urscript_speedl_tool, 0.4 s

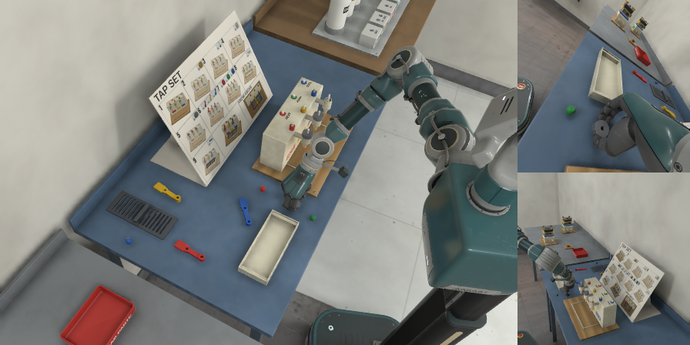R 204 1225 790, 1 100 0, -67 1 -74, 26, tips 14 24 124, 24 64 126, 6 66 125, -10 42 56, -22 42 51. Base. Camera 2042, 5 80 59, 100 -7 0

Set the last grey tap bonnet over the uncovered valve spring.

speedl(in_tool([-0.011, -0.050, -0.083, -0.01, 0.00, -0.04]), a=5)
rq_move(226)
set_thumb([0.000, 0.000, 0.000])
set_index([0.000, 0.000, 0.000])
set_middle([0.000, 0.000, 0.000])
set_ring([0.000, 0.000, 0.000])
set_little([0.000, 0.000, 0.000])
set_base([0.000, 0.000, 0.000])
